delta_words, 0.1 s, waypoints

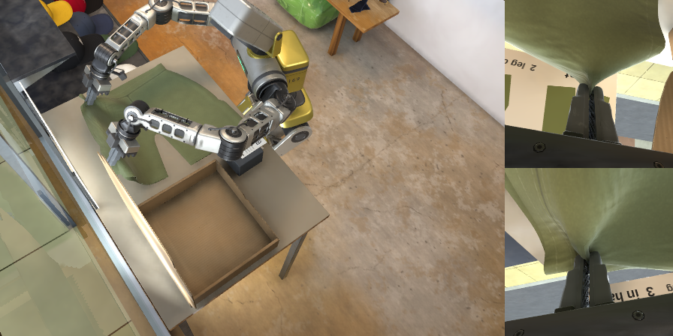R -529 1309 970, -44 84 -31, 58 0 -81, 4. L -386 1227 675, -49 80 -35, 58 0 -81, 3. Base. Camera 1403, 5 88 47, 100 -5 0

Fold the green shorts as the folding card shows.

R right 15 up 35 away 20 tipright 1 open 2 L right 40 up 60 away 40 tipaway 1 tipright 2 close 2 B500500500
